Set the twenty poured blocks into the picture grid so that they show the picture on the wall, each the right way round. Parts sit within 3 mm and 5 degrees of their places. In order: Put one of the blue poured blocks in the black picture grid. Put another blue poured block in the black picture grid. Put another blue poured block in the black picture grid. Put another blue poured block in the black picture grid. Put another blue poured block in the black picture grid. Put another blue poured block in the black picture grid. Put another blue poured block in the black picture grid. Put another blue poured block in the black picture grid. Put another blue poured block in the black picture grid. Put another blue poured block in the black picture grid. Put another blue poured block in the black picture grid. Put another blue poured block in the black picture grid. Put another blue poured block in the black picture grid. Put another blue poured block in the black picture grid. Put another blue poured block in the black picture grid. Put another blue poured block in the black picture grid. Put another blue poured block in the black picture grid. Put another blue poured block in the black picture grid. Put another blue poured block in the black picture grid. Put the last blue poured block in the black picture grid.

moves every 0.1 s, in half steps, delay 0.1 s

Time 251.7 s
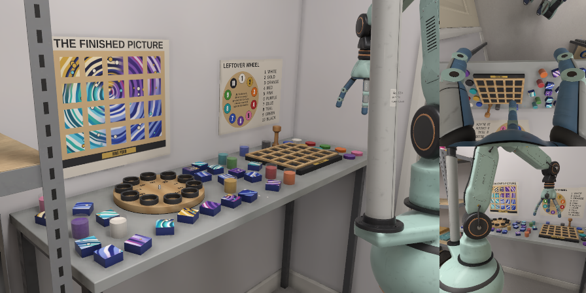C514 R619546567500600501404500473142t500418647i571541647m429541647e624453485

hold
B501501503
B505505512
B511511524
B517517536
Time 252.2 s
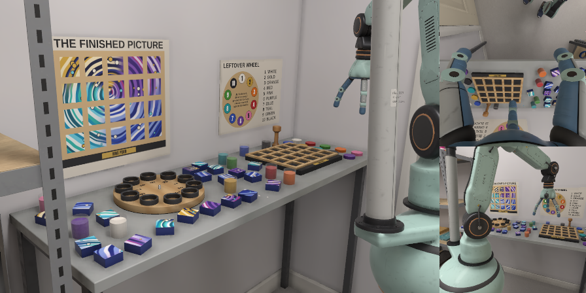C514 R614545568500600501405500470142t500418647i571541647m429541647e620453487

B521521546
B524525555
B527529564
B530533570
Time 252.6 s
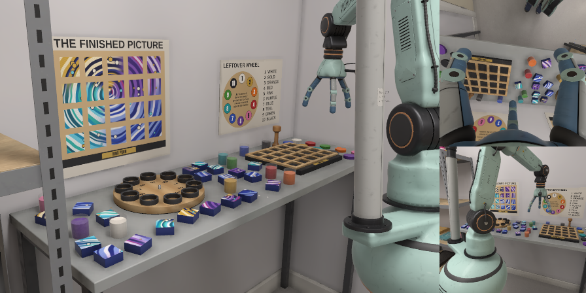C514 R584546572500600501411500455142t500418647i571541647m429541647e604453492

B532535574
B533536577
B533536578
B533535576
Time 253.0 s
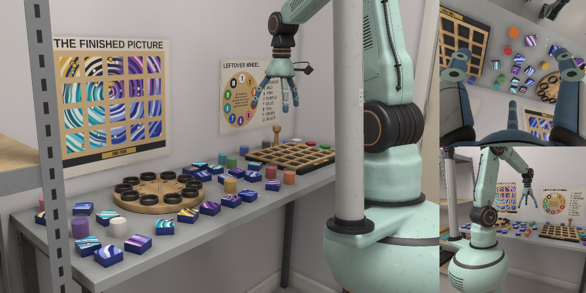C514 R541546568500600501423501436142t500418647i571541647m429541647e579453495

B532534574
B529532569
B526529562
B523525553
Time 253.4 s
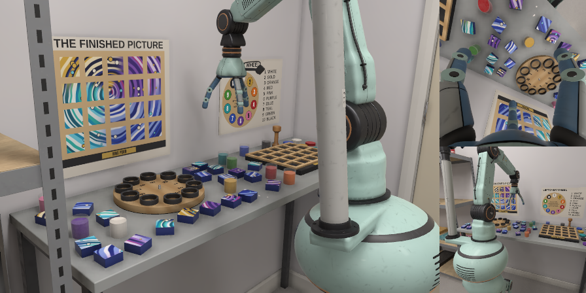C514 R508546558500600501437501422142t500418647i571541647m429541647e561453494

B519520544
B515514533
B510509521
B504504510
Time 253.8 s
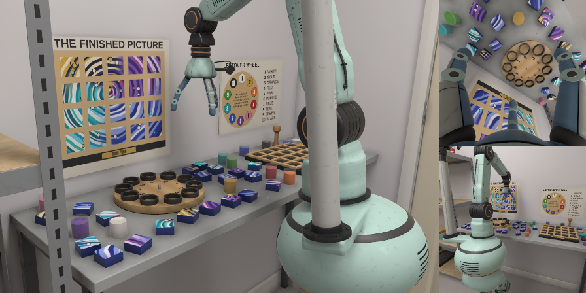C514 R486546547500600501447501415142t500418647i571541647m429541647e546453490

hold
hold
hold
hold
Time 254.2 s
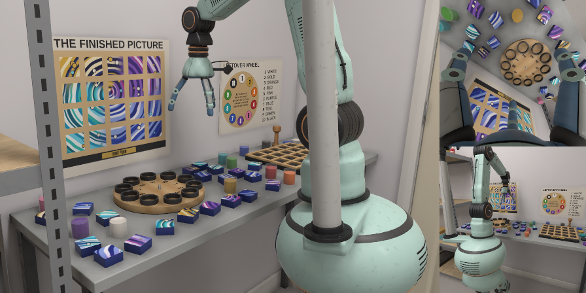C514 R487546546499600501448500415142t500418647i571541647m429541647e546453489

hold
hold
hold
R499504496500498500500t500509500i492495500m508495500
R500510488500496500500t500512500i490494500m510494500
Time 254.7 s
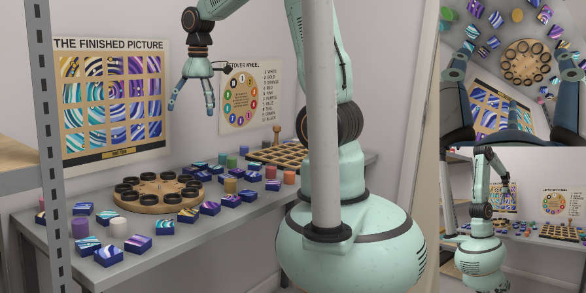C514 R486546546500600501448500415142t500418647i571541647m429541647e545453489

R500518476500494500500t500511500i490495500m510495500
R498524468500492500500t500508499i491495499m509495499
R499530460500490500500t500506500i491495500m509495500
R497534454500488500500t500505500i491494500m509494500
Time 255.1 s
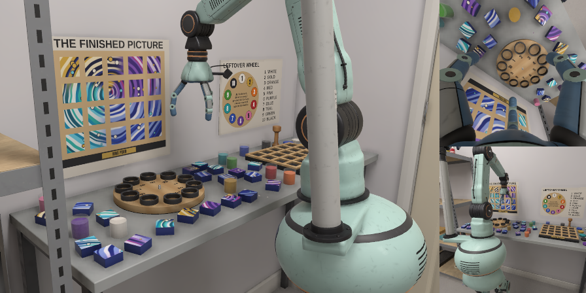C514 R486550541500600501452501412117t500433647i557533647m443533647e546453488

R499536451500488500500t500506500i490494500m510494500
R499536451500488500500t500507500i490494500m510494500
R497538452498488500500t500508500i490495500m510495500
R497538452498488500500t500508500i490494500m510494500
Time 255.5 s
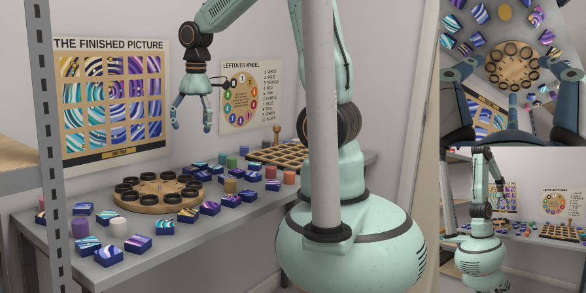C514 R485558530500600501461501408094t500441647i545526647m455526647e547452486

R497536454500488500500t500508500i490494500m510494500
R497536452500488500500t500508500i496497500m504497500
R499536451498488500500t500508500i496498500m504498500
R499536451498488500500t500511500
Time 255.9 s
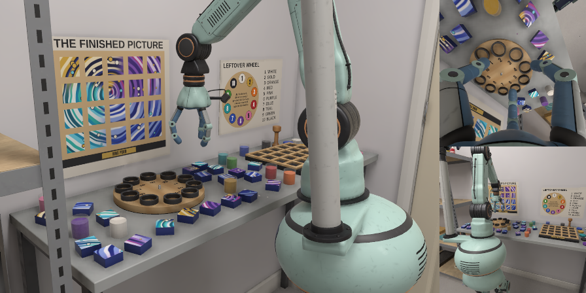C514 R485566520500600501469501405073t500451647i536521647m464521647e546452485

R499536451500488500500t500502500i495497499m505497499
R497536454500488500500t500504499i491495498m509495498
R497538452498488500500t500502500i499499500m501499500
R497538452498488500500t500506499i496498499m504498499
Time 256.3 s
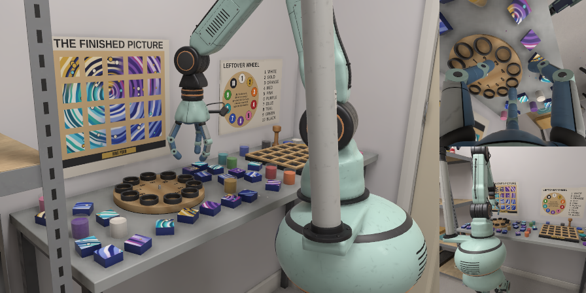C514 R484575509500600501478501402059t500457646i530517646m470517646e543453485

R499536451500488500500t500503500i504502501m496502501
R499534453500488500500
R499532453498488500500i504502501
R497530454498488500500m498501500
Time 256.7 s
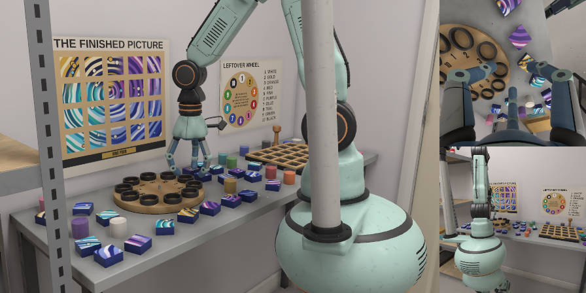C514 R484583499500600501487501401060t500461646i533519647m467519647e538454484

R498532456498488500500
R499536464498490500500
R499534474500494500500
R499528484500496500500
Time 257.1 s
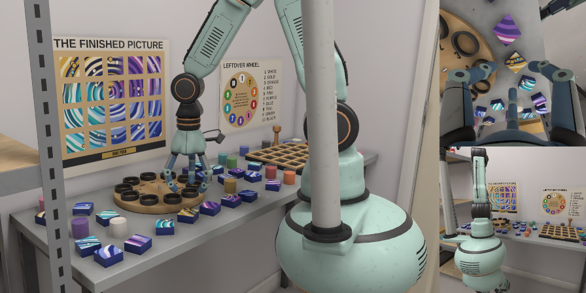C514 R483590490501600500495500400062t500461646i534519647m466519646e532457484

hold
R500504500
hold
R500500500
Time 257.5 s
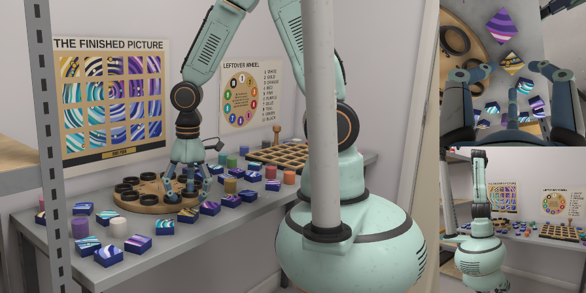C514 R483593488500600500496500400062t500461646i534519647m466519646e530457484

R500502500
R498512498
R494524499
R493532497
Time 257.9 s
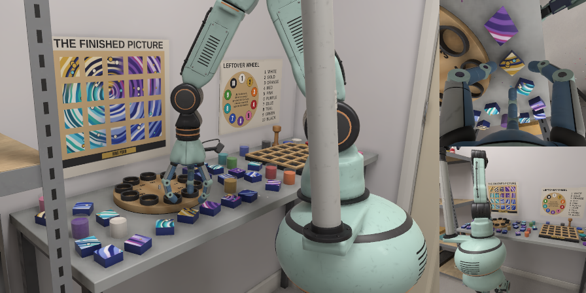C514 R483595488500600500496500400062t500461646i534519647m466519646e529458484

R496536499
R500540498
R500536500t500505500i494497500m505497500
R500524500t500511500i490494500m510494500
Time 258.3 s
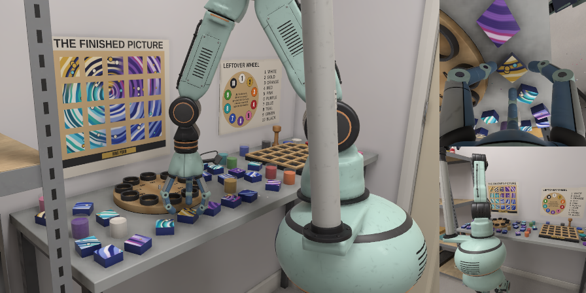C514 R482604488501600500496500400060t500462646i533519647m467519646e520463485

R500512500t500511500
R500506500t500503500i495497499m505498499
Rt500504498i493497497m507496497
R500502500
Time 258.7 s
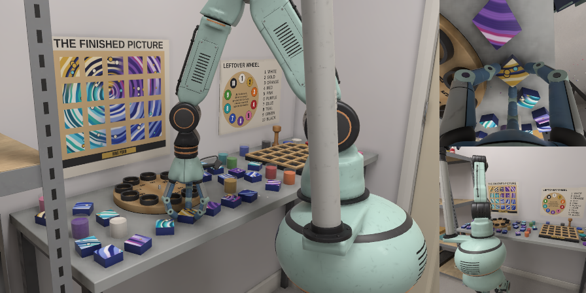C514 R482605488500600500496500400049t500467647i528515647m471516647e518464485

hold
R500498500i494498498
R500482500
R500464502
R506442513
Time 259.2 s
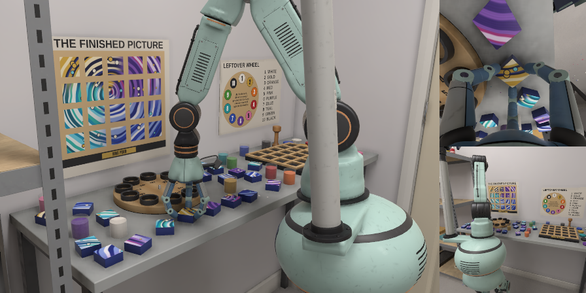C514 R482603488500600500496500400049t500468646i527515646m471516646e522462485

R511430528500502500500
R522446553500506500500
R531472580500508500500
R539492601500510500500
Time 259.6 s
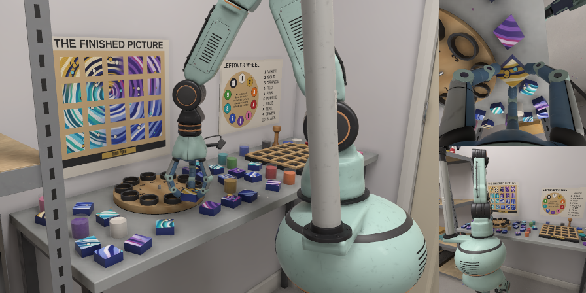C514 R486591497500600500494500400049t500468646i527515646m471516646e534456486

R543498612500512500500
R546500616500512498500
R549502619502512498500
R549502621502512500500
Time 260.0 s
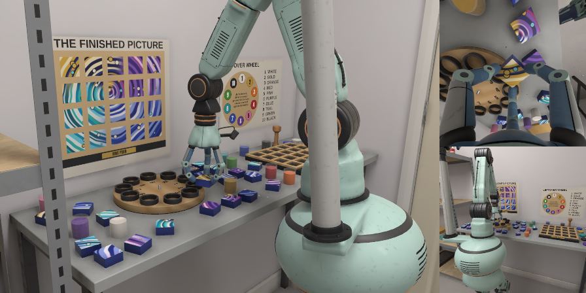C514 R495590521500600499485498401049t500468646i527515646m471516646e537457494

R547502619502510500500
R549502621502510498500
R547502621504512497500
R547502621504512499500
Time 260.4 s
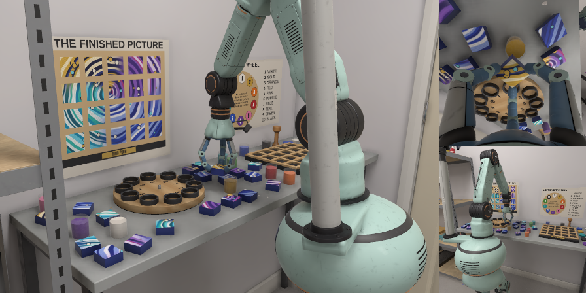C514 R506590547500600498477498403049t500468646i527515646m471516646e537460505

R547502619502512500500
R549502619502512500500
R549502621502512498500
R547502621502510498500
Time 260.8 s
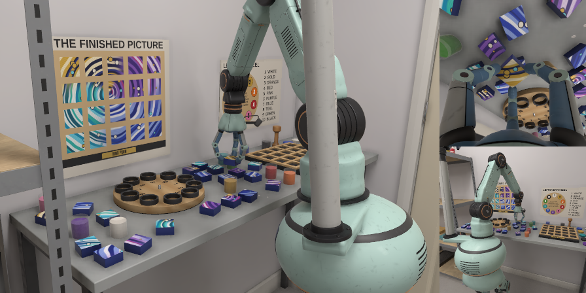C514 R516590573499600499468499405049t500468646i527515646m471516646e539466519

R547504621502510500500
R547504619502512500500i494499498
R547502619502512500500
R547502621502512500500
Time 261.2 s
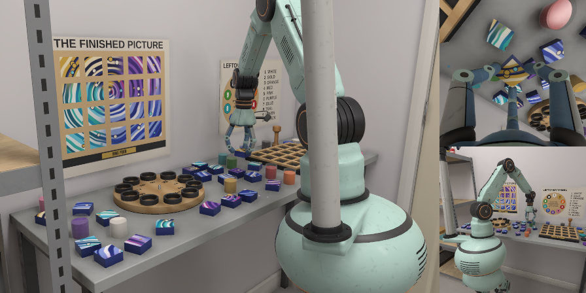C514 R527590599499600499461499408049t500468646i527516646m471516646e543476534

R549504621502512500500
R545514610502510500500
R535524591502508500500
R524528563502506500500
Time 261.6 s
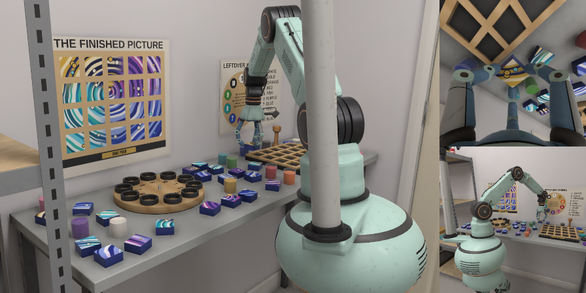C514 R537592623499600499454499411049t500468646i527516646m471516646e548491549

R516526540502506500500
R505516517
hold
R498502500502500500500
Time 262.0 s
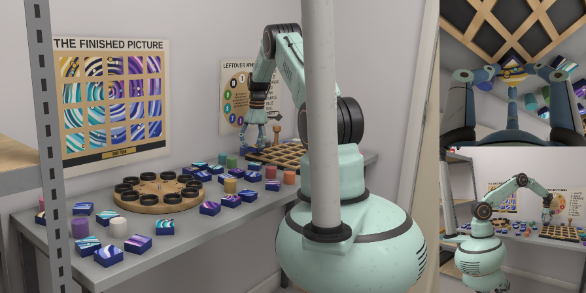C514 R540596631500600499451499413049t500468646i527516646m471516646e549497553

hold
R500500500t500505498i493497498m509495497
R506502499t500509497i487494496m514491495
R510506500500498500500t500511497i485493495m517490494
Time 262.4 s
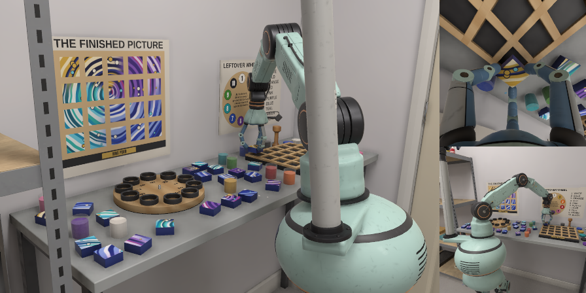C514 R540596631500600500451500413048t500468646i527516646m471516646e549497553

R510506500t500511497i485493495
R508506501500498500500m517491493
R506508501
R502512500
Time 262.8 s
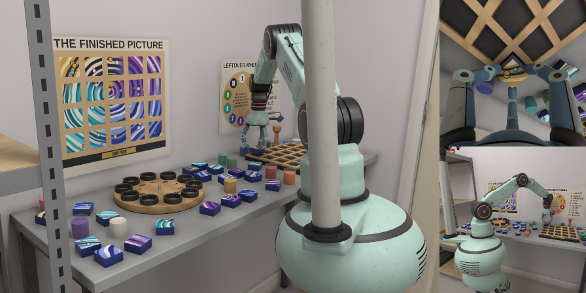C514 R542598631500600500452500412047t500469646i526515646m471516646e550497553

R500514500
R500512500t500508498i489495497m513493496
R500508500t500503499i496498499m504497499
R500504500t500499500i501500500m499500500
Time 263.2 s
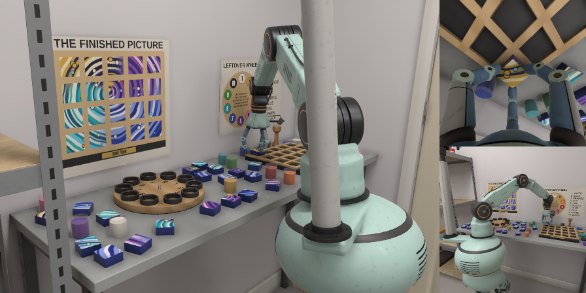C514 R542600631500600500452500412048t500468646i527515646m471516646e550499554

R500502500t500497500i502501500m498501500
Ri502501500
hold
hold
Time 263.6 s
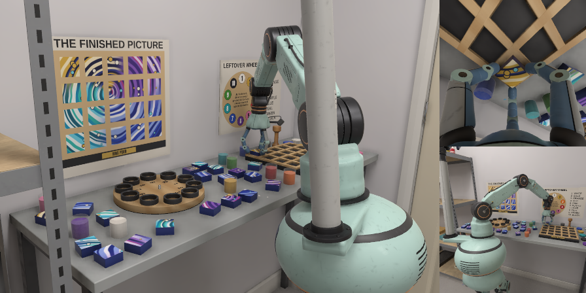C514 R542601631500600500452500412053t500465646i529516646m469517646e550499554

R500484500
R498466498t500498500i502502500m497502500
R489460494500508500500t500497500i504502500m498502500
R477468486500520500500i504502500m498502500
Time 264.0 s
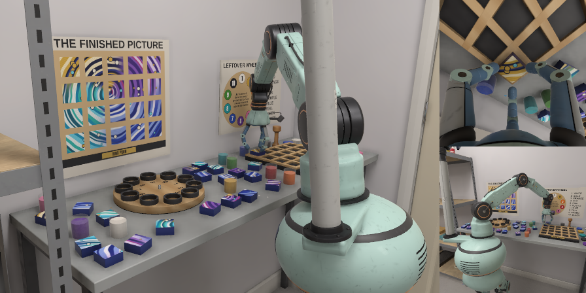C514 R541595630500600500450500413057t500464646i531518646m467518646e549496552

R454480470500540498500t500498500
R431494456500556498500i501501500
R412498445500566500500i501501500
R403500439500572500500
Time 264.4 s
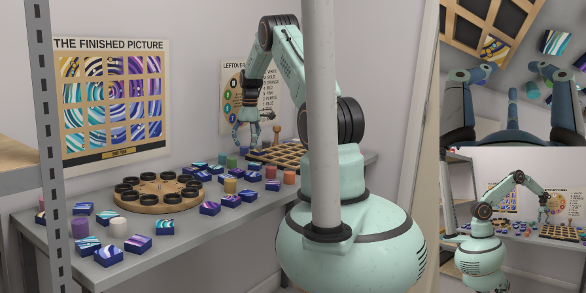C514 R527593622500600500421500438061t500462646i533519646m467519646e543489546

R401500437500576498500
R398500435498576498500
R398500435498576500500
R401500437500574500500
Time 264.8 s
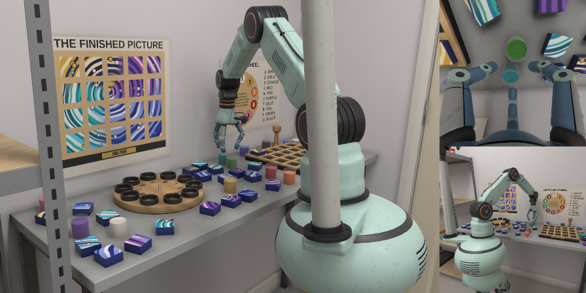C514 R508593610501600500401501483061t500462646i534519646m467519646e535486540

R410500443500570500500
R424502451500564500500
R447510465500546500500
R466516480498528502500
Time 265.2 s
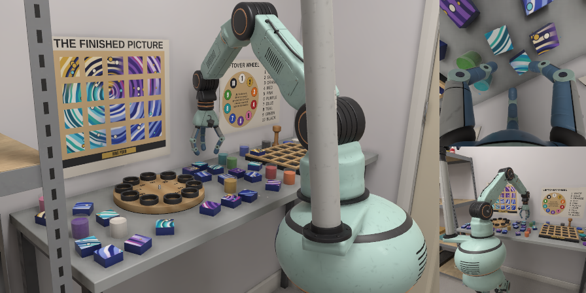C514 R489593597501600501406501535061t500462646i534519646m467519646e525484533

R484512491498514502500
hold
R500500500
hold
R500502502
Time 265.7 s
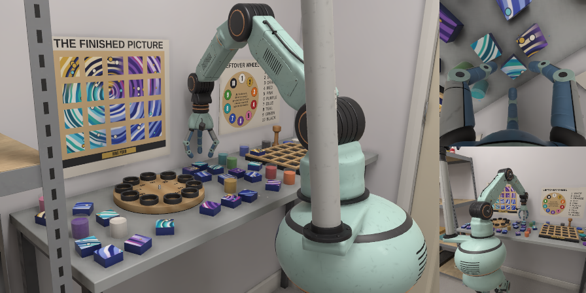C514 R487595596500600500409500541061t500462646i534519646m467519646e524485533

R497510507
R496520513
R496526513
R498530509
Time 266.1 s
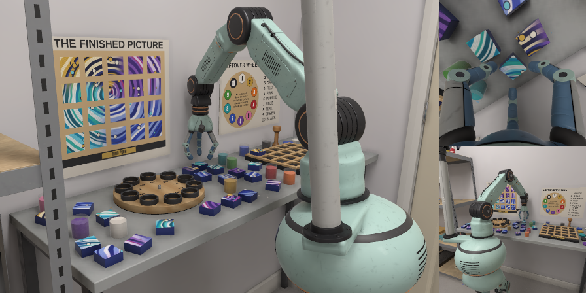C514 R486599598500600500409500540061t500462646i534519646m467519646e523489536

R499530504
R500528500t500505500i495497500m505497500
R500520500t500511500i490494500m510494500
R500512500t500508500i493496500m506496500
